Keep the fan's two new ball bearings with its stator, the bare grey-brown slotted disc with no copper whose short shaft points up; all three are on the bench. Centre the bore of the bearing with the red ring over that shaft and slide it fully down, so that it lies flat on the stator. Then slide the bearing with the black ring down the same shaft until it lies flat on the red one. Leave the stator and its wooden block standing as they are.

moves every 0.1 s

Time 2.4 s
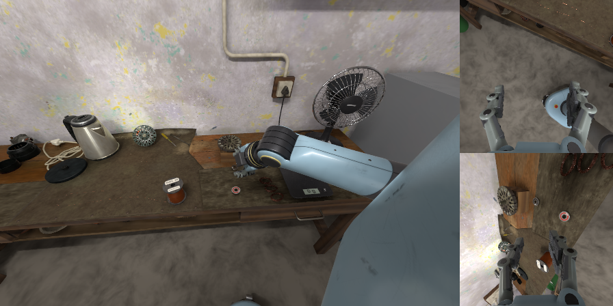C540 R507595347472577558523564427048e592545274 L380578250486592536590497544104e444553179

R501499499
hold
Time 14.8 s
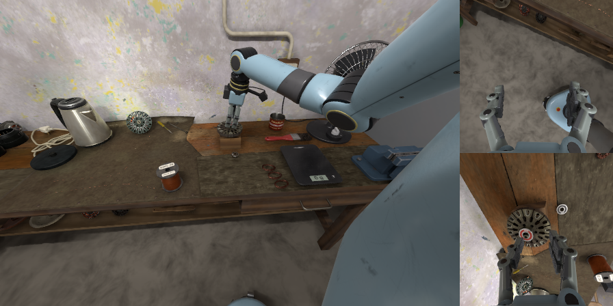C540 R502584396483597519490517402048e561533326 L380578250486592536590497543104e444553179

R507500474505518510500
R507502474505517510500
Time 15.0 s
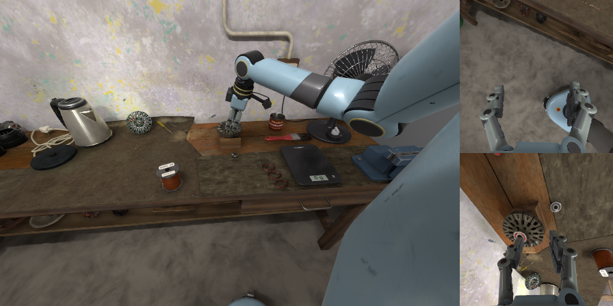C540 R503584392480595524479520404048e570534322 L380578250486592536590497543104e444553179

R507505474505517509500
R506507475505517509500
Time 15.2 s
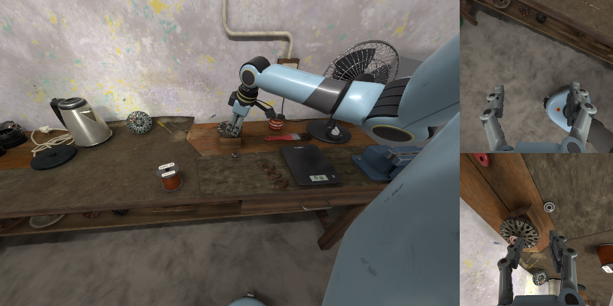C540 R505585385477592532463522410048e578533318 L380578250486592536590497543104e443553179

R506510478505517510500
R506512482505517510500
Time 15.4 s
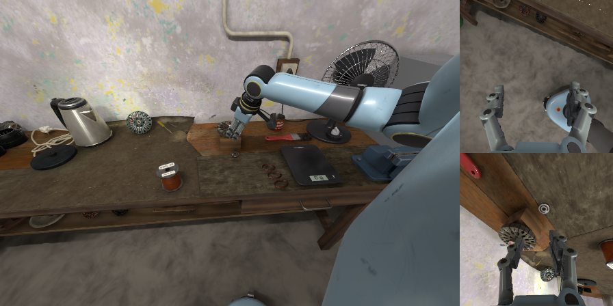C540 R506588381475589538450522416048e584534314 L380578250486592536590497543104e444553179

R505512485505518509500
R503511489505518509500
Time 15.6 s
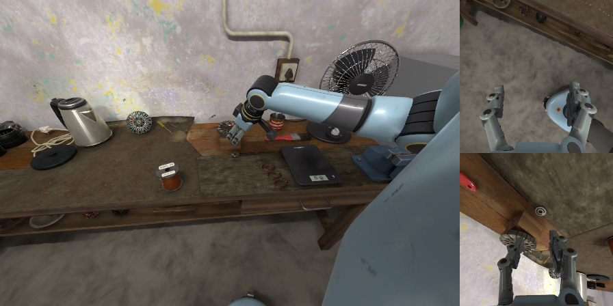C540 R507590378475586545438522424048e587535310 L380578250486592536590497543104e444553179

R503511492506517509500
R503510494506517509500
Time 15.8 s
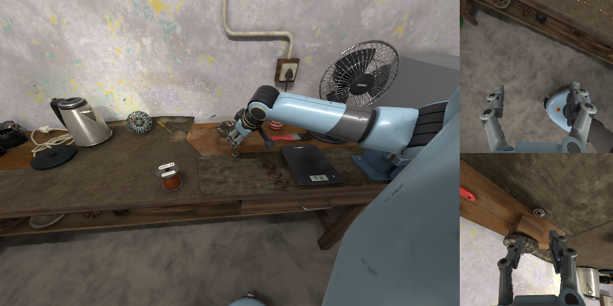C540 R507592377475583550431521431048e588538305 L380578250486592536590497543104e444553179

R502507496506517509500
R501504498505515508500
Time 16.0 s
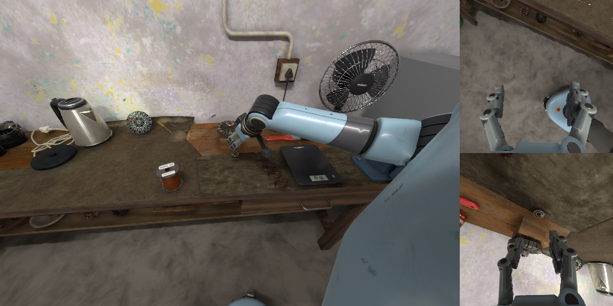C540 R508594376477578558419518443048e587540300 L380578250486592536590497543104e444553179

R501502499503509505500
hold
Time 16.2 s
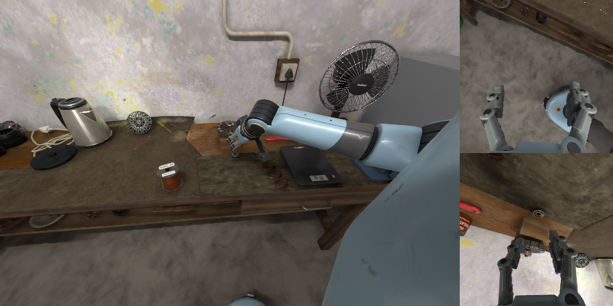C540 R508594376478577560416516448048e586542298 L380578250486592536590497544104e444553179

R500500499500501500500
hold
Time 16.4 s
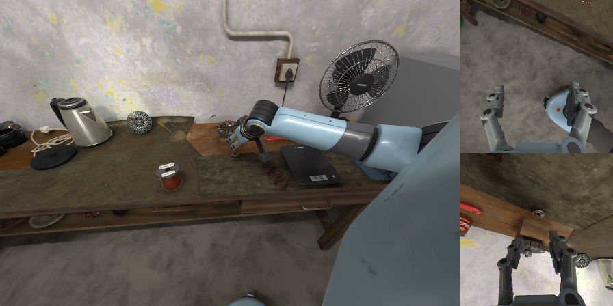C540 R508594376478577560416516449048e586542297 L380578250486592536590497544104e444553179

hold
R500505502493502498500
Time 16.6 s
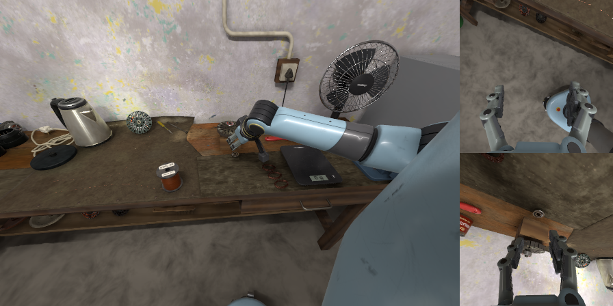C540 R508594376478577560416516449048e586542297 L380578250486592536590497544104e444553179

R500511504485505496500
R499517506481507495500
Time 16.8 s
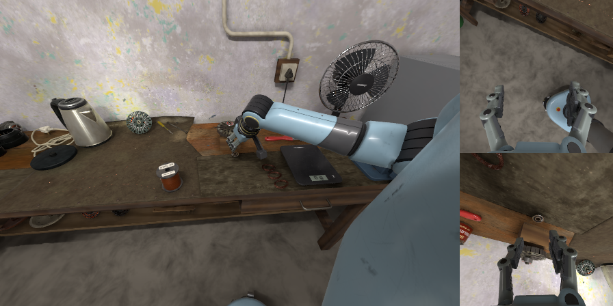C540 R508597377483585550414513451048e582543300 L380578250486592536590497544104e444553179

R498522507481507496500
R498524507481507496500
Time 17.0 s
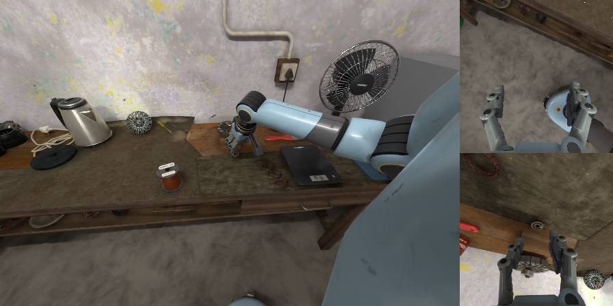C540 R507602378488591539412509454048e576544304 L380578250486592536590497544104e444553179

R498524507481507496500
R497523508481507496500
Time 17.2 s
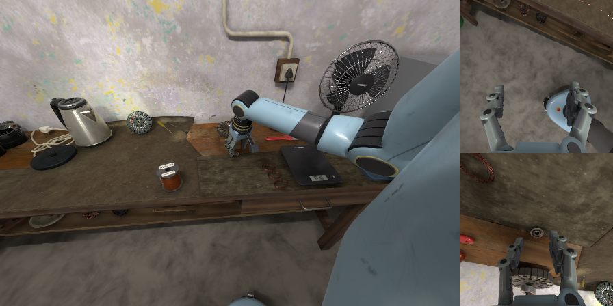C540 R507608380493596527410505457048e569544308 L380578250486592536590497544104e444553179

R497522508481507496500
R498517506481507496500
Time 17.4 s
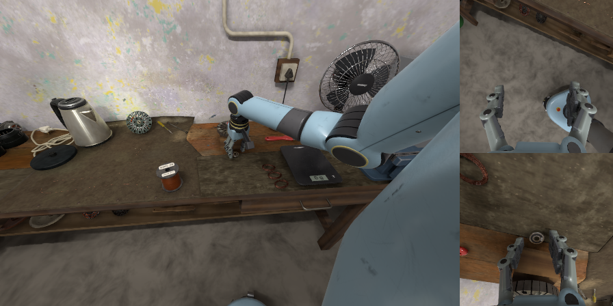C540 R506612381497599513408502461048e560543312 L380578250486592536590497544104e444553179

R499512503483507496500
R499508502489505498500
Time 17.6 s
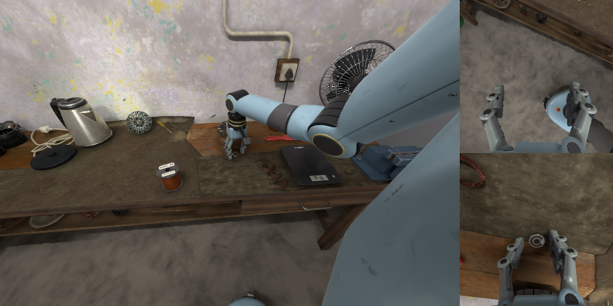C540 R506614382499600504407500464048e553541317 L380578250486592536590497544104e444553179

R499506502496502499500
hold
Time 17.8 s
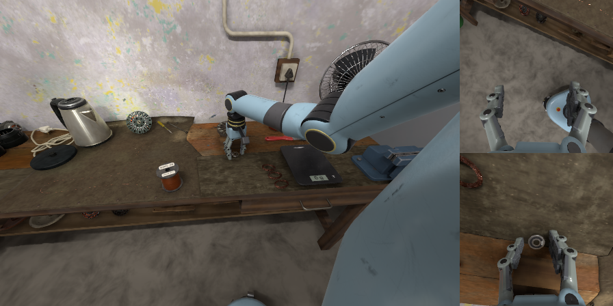C540 R506616382500600499406500466048e550540319 L380578250486592536590497544104e444553179

R500501501
R501500500
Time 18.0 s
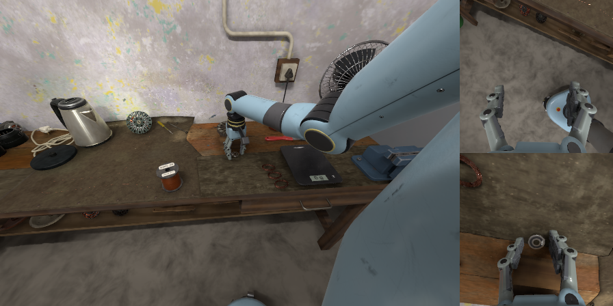C540 R506616383500600500406500466048e549540319 L380578250486592536590497544104e444553179

R501500500500500500475
hold
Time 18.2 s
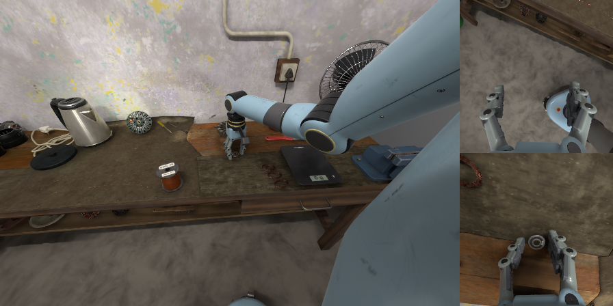C540 R506616383500600500406500466040e549540319 L380578250486592536590497544104e444553179

hold
R500500500
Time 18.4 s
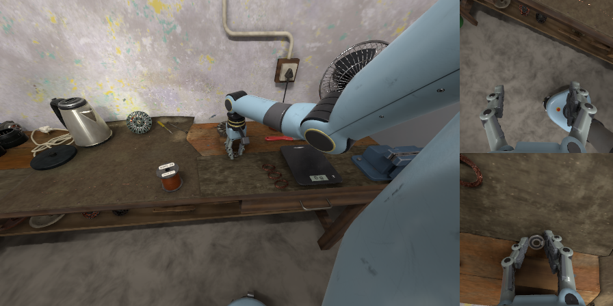C540 R506616383500600500406500466031e549540319 L380578250486592536590497544104e444553179

hold
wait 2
R500500500500500500490
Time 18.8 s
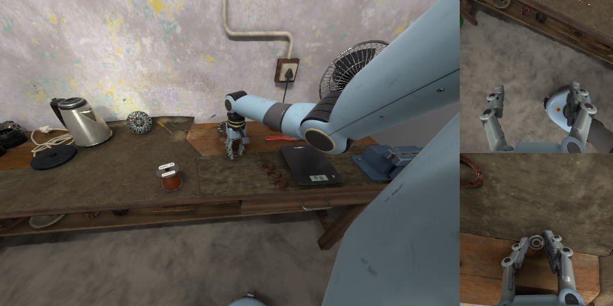C540 R506616383500600500406500466030e549540319 L380578250486592536590497543104e444553179

hold
hold
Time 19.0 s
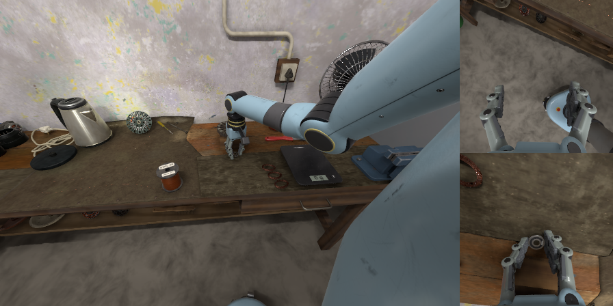C540 R506616383500600500406500466030e549540319 L380578250486592536590497544104e444553179

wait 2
R501494497
R502486494501500500500
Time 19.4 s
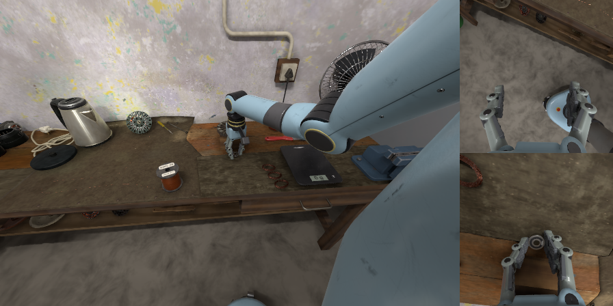C540 R506616382500600500406500466030e550540319 L380578250486592536590497544104e444553179

R502475494508500502500
R501466495514500505500
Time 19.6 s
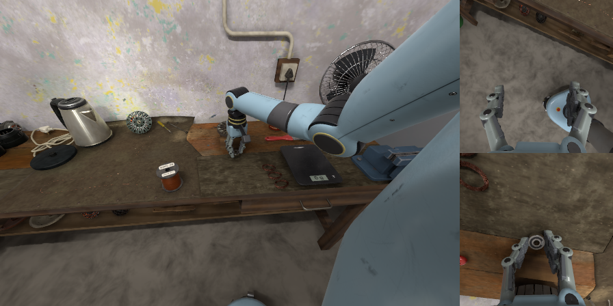C540 R506611381499600504406501466030e555541317 L380578250486592536590497543104e444553179

R500456498516499506500
R498449503515499506500
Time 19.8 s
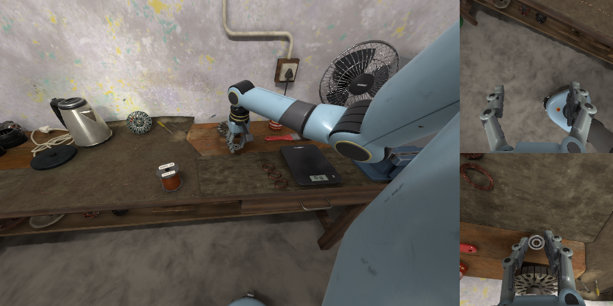C540 R506605381496599514406501466030e564541314 L380578250486592536590497543104e444553179

R495450514513500505500
R493456524509500504500
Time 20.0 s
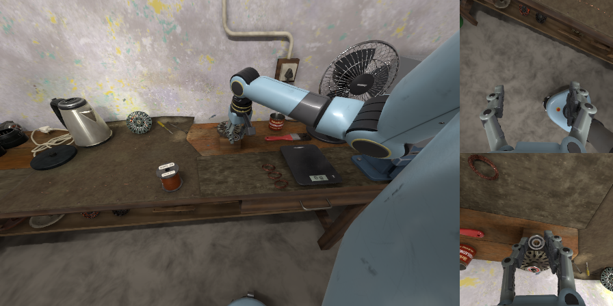C540 R506594382492597524406501466030e570539315 L380578250486592537590497543104e444553179

R490470536505500502500
R489485543
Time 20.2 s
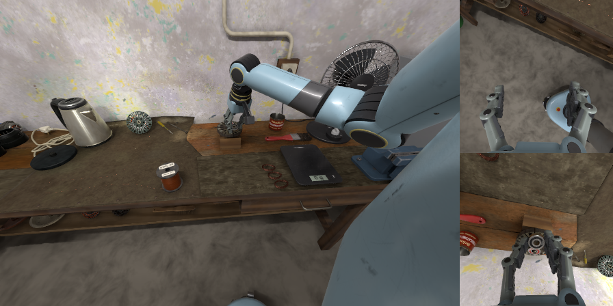C540 R504584390489595530406500466030e568537320 L380578250486592536590497543104e444553179

R489497539498500500500
R492501531495500498500
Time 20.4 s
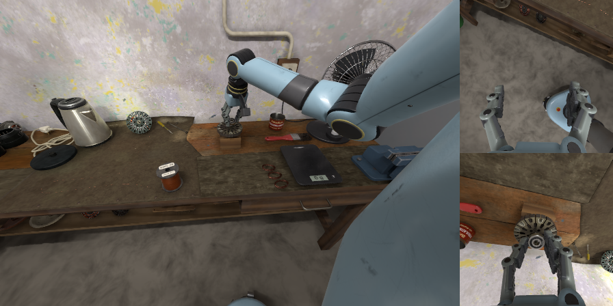C540 R502584397489595529406500466030e561535324 L380578250486592536590497544104e444553179

R496504519492500497500
R498507510490500496500
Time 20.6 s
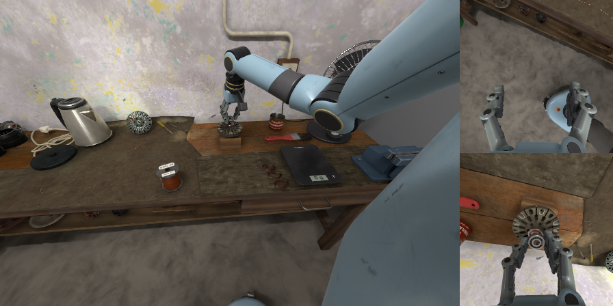C540 R500585403491597523406500466030e554533327 L380578250486592536590497544104e444553179

R499505504493500497500
hold
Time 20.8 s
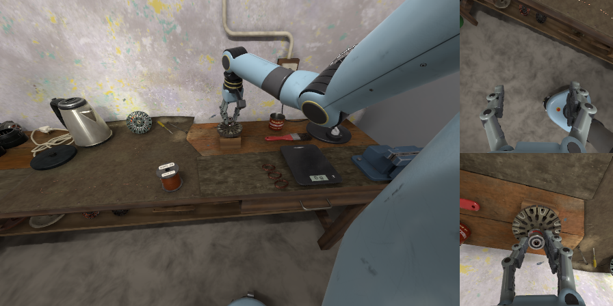C540 R500586404493598517406500465030e549531329 L380578250486592536590497544104e444553179

hold
hold
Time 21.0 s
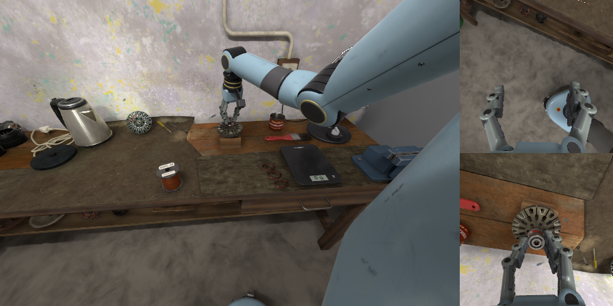C540 R500586404494598516406500466030e549531329 L380578250486592536590497544104e444553179

R500503499
R500506499
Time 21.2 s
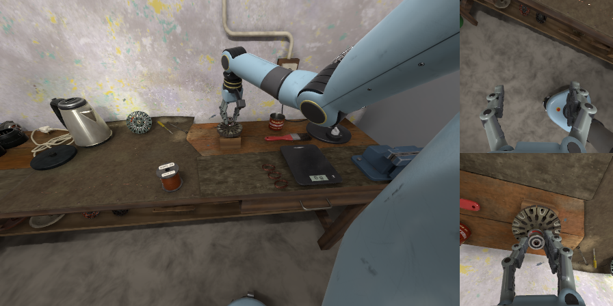C540 R500586404494598517406500466030e549531329 L380578250486592536590497544104e444553179

R500505499
R501503500
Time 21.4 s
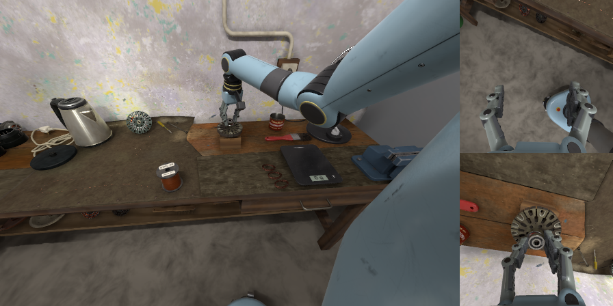C540 R500588404494598516406500465030e548532329 L380578250486592536590497544104e444553179

hold
R500501501
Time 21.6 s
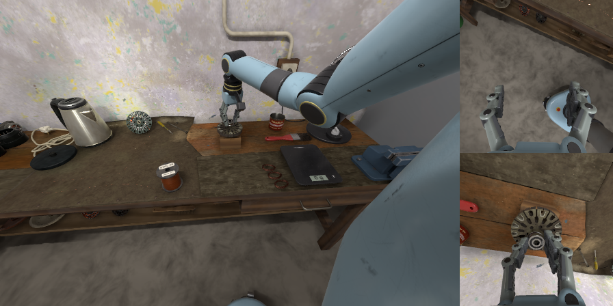C540 R500588404494598516406500465030e548532329 L380578250486592536590497544104e444553179

R499500502
R499500502499500500500
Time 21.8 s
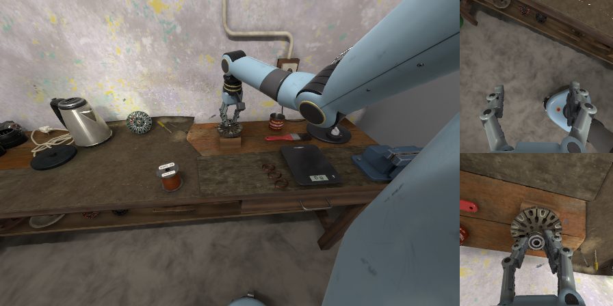C540 R500588404494598516406500465030e548531329 L380578250486592536590497544104e444553179

R500500502496501499500
R500500501493501498500
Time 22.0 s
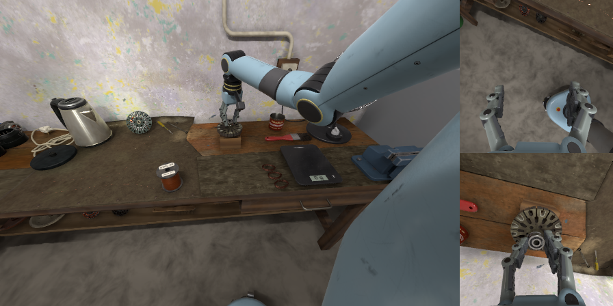C540 R500589405494599514406500466030e546530330 L380578250486592536590497544104e444553179

R500501501491500496500
R500501500490500496500
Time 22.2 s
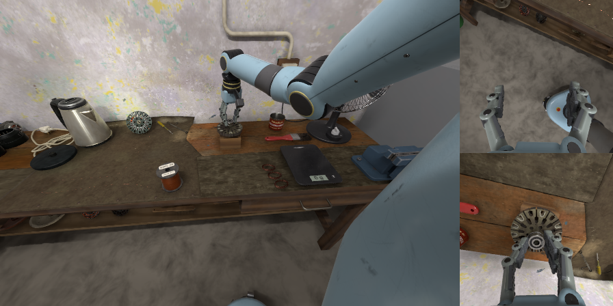C540 R500589405497600507406500466030e542528332 L380578250486592536590497544104e444553179

R500500499493500497500
R500500499497500499500
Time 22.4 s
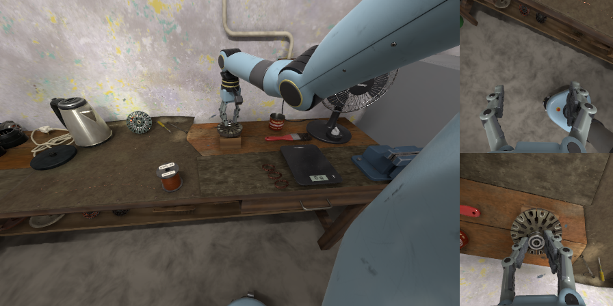C540 R500589405499600501406500466030e538524334 L380578250486592536590497544104e444553179

R501501499499500499500
R500502500
